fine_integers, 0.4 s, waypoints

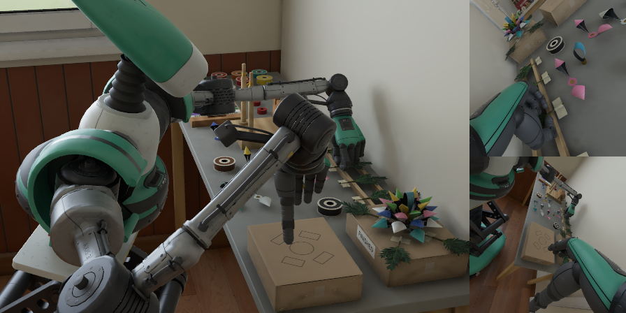R 406 -236 270, 0 0 -100, -2 100 0, 96, tips 15 -12 123, 21 106 124, 4 106 125, -13 107 122, -28 104 102. L 521 489 11, 0 0 -100, -34 94 0, 7, tips 17 -31 106, 18 -63 108, 6 -43 74, -10 -40 66, -21 -39 60. Base. Camera 425 -1121 774, -11 90 -42, 99 12 0
40582,-23618,27034,-262,31393,55,9600,1495,-1205,12306,2110,10567,12423,398,10634,12532,-1252,10669,12162,-2813,10436,10222,52051,48903,1088,-5358,30939,-60,693,1739,-3108,10610,1783,-6275,10751,605,-4327,7448,-989,-4024,6619,-2125,-3909,5978,0,0,0

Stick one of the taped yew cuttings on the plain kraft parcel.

40580,-23615,27033,-261,31394,54,9600,1492,-1200,12307,2112,10562,12425,393,10631,12533,-1256,10666,12164,-2816,10434,10224,52098,48883,820,-5356,30942,-54,319,1739,-3458,10610,1785,-5968,10739,595,-4328,7459,-993,-4034,6620,-2060,-3868,5987,2,-1,-1
